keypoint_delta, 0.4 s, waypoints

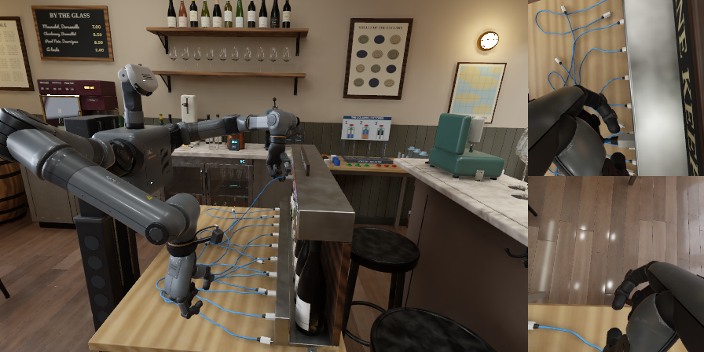R -133 458 549, 38 80 47, -46 60 -65, 11, tips 17 27 107, 26 66 109, 6 43 75, -13 41 67. L 84 304 1014, 28 72 -63, 40 -69 -61, 13, tips 17 -26 108, 26 -67 109, 6 -44 75, -13 -40 67. Base. Camera 636, 1 28 96, 100 -2 0

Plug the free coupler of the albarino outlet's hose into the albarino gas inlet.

R499500499502497503498503497t500500500i500500500m500500500r500500499 L493491510498503502501497496t500499500i500501500m500501500r500500500 B500500500
